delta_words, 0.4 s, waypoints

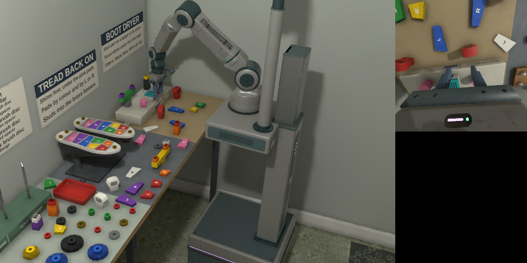R -178 1046 2094, 0 100 0, -41 0 -91, 46. Base. Camera 1174, 2 52 85, 100 -3 0

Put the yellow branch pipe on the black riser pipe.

R right 14 up 2 near 132 ccw 28 B500500500
